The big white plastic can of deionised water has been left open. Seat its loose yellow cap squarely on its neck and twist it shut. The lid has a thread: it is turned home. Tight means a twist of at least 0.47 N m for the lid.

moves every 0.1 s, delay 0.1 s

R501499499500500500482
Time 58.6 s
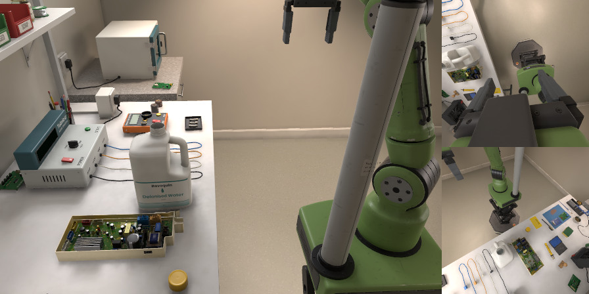C532 R553555456500600500600500504094e579528406

R499503495
R495509489
R487518479
R479529468
R479530467
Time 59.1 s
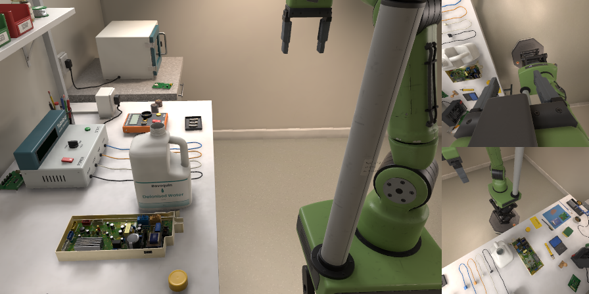C532 R548562450500600500600500504076e581527401

R485522475
R489516483
R490514486
R490514485
R491514485
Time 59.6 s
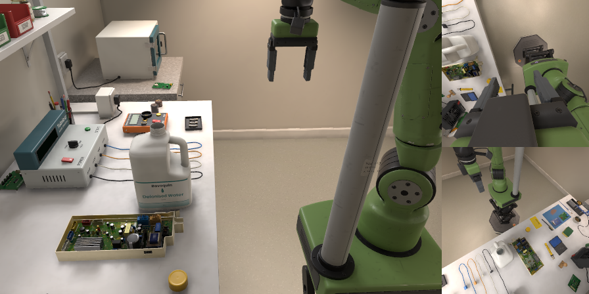C532 R540574438500600500600500504076e585525394

R492513486
R492511487e502500504
R492511488e503500504
R491512488
R491512487
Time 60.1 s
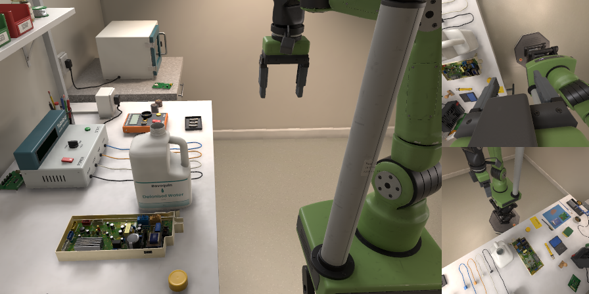C532 R535580433500600500600500504076e586525394

R491511486
R490513485
R482525477
R474538467
R469545462501497501500
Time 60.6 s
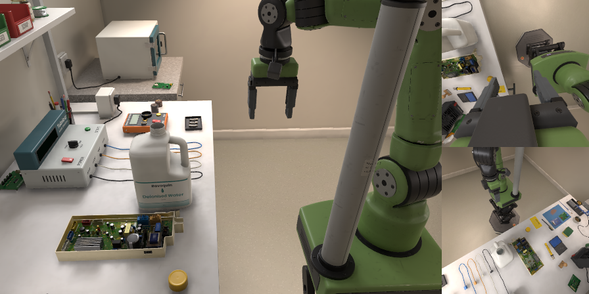C532 R527592422500600500600500504076e586525395

R468545461503493501500
R468546462505486501500
R468546464508480502500
R467546465510475504500
R467546466511471505500
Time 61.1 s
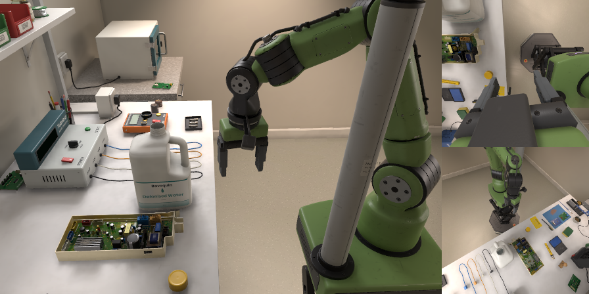C532 R510617403498600509596500527076e570530402

R467546467511468506500e452524492
R467545469512467508500e455526488
R468543471511466510500
R469540473510466511500
R471538475508466512500
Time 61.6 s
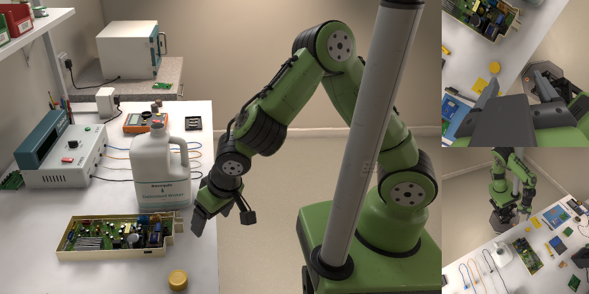C532 R492642386476595521565500576076e546542397

R472537477507466512500
R475533481505469512500
R480527486503473511500
R486519491502481508500
R492512496502488505500
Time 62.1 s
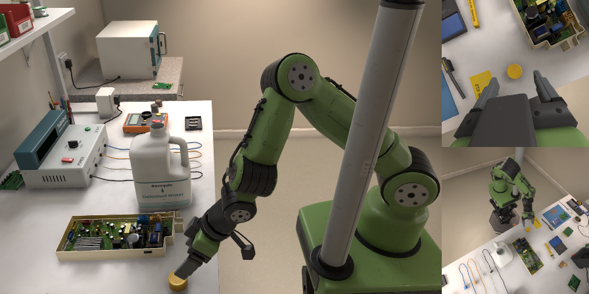C532 R479659375449586508517501599076e533556395

R497505499501494503500
hold
hold
hold
hold
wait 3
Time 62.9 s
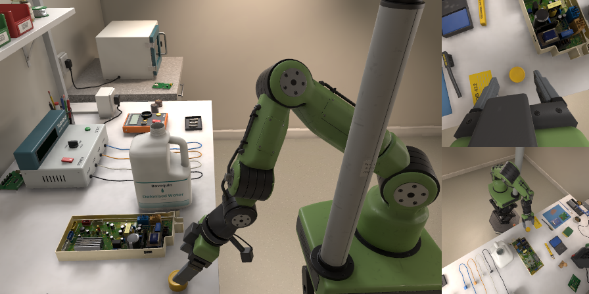C532 R477662375446584505509500600076e530559397

R499503500
R497508500
R495517501
R494523501
R494523501
R496519501
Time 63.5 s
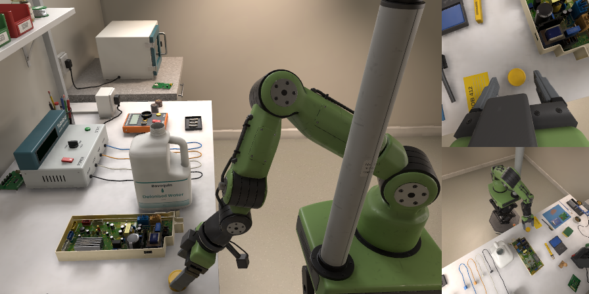C532 R475667375446584505509500600076e526566397

R497513501
R499508501500500500460
R500504500500500500460
R501502500500500500460
hold
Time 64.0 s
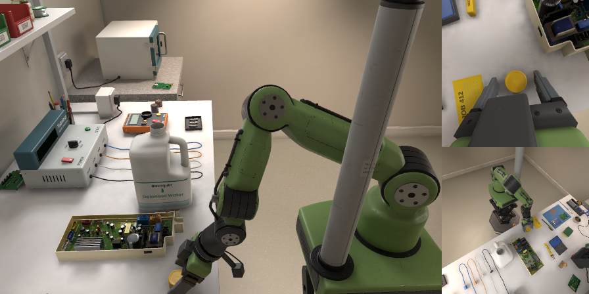C532 R473676376446584505509500600076e523572397

R501499500500500500460
R500499500500500500460
R500499499500500500490
R501499499500500500490
R501499500500500500490
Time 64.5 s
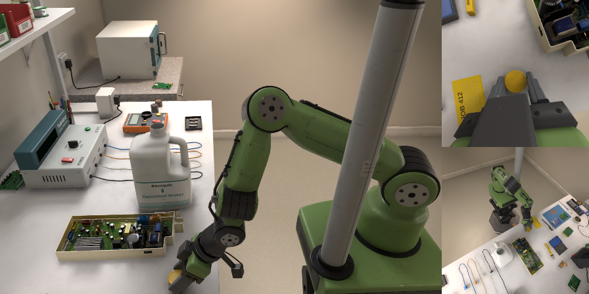C532 R473676376446584505509500600047e523572397

hold
R501499500
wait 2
R501490500
R501478501
R501461503
R500448505
R499440510500499500500e530459512
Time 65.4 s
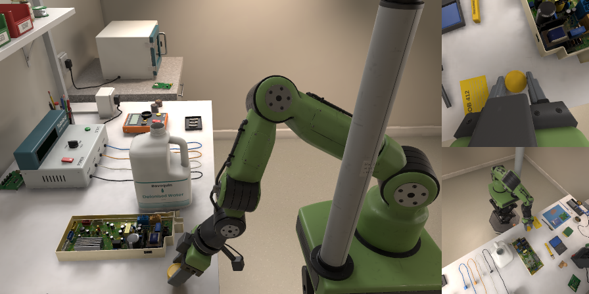C532 R473668376446584505509500600047e527565398

R498438515500498500500
R496439520500497500500
R494441524500497500500
R493443530500497500500
R493446535500497500500
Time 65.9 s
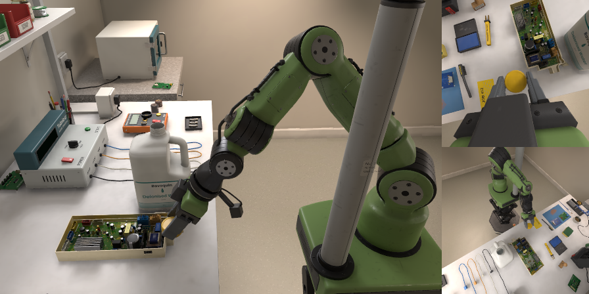C532 R471639383446584503506500600047e545544404

R491450539500496500500
R490455543500496500500
R489459548500496501500
R489463551500496501500
R489469554500496500500
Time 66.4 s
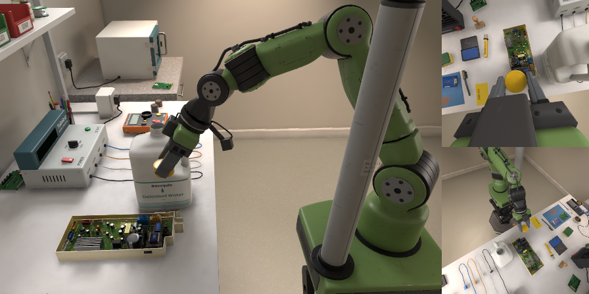C532 R465610407446584499498500600047e558538411

R488474555500495500500
R487480557500495500500
R487485559500496501500
R488491554500497501500
R490497546500497501500
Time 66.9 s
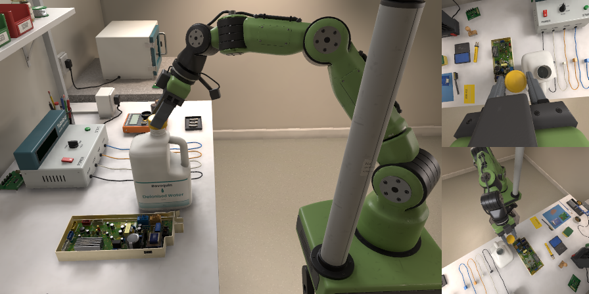C532 R458598437446584494489500599047e552547421

R493500532
R496501518
R499500507501500500500
hold
hold
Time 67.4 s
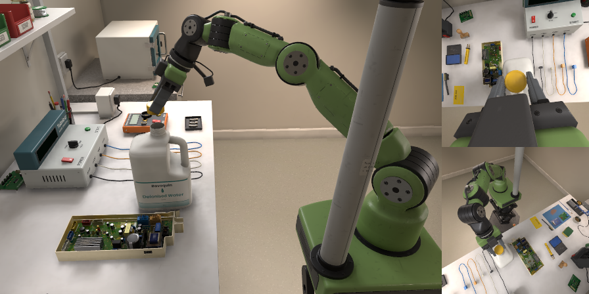C532 R455598453446584493487500599047e543560427

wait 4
R502498498
hold
hold
hold
R502504499500496500500
R502510499500492500500
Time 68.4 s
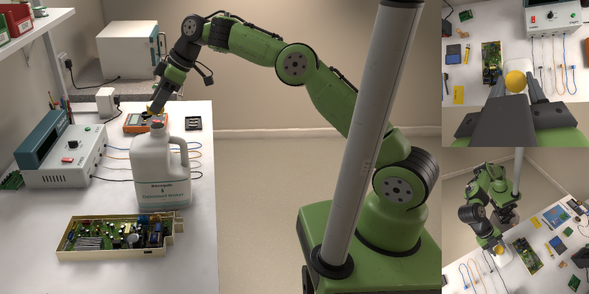C532 R455598453446584493486500599047e543560426

R501518499499487500500
R501522498500485501500
R501521499500489501500
R502515499
R502509498
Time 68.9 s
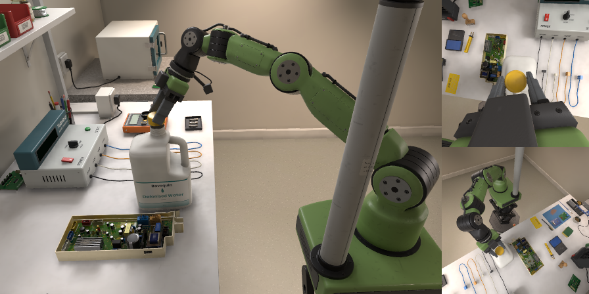C532 R454607453448584482467500594047e541567431

R502504498
R502501498
hold
R502499499
hold
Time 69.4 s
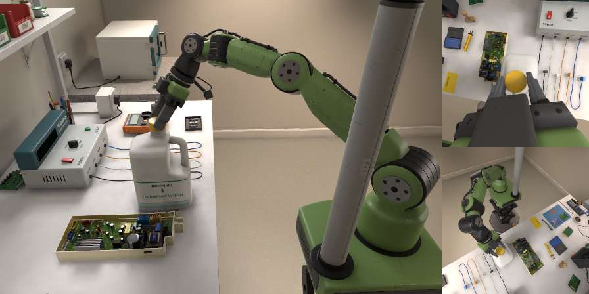C532 R455611453448584482466500594047e542567432

hold
R501502498
R501505498
R502506499
R502505499
R502503499500504500500
